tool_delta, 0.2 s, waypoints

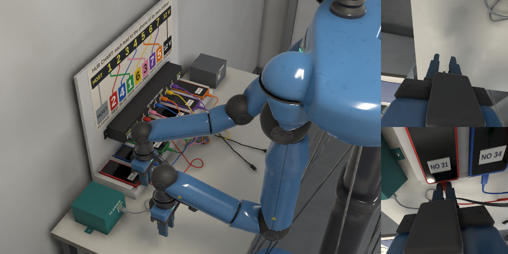R -145 1272 1159, 0 100 0, 43 0 90, 11. L -64 1214 914, 0 100 0, 43 0 90, 27. Base. Camera 2106, 1 66 75, 100 -1 0

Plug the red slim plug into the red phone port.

R499499499500500500512 L499500500
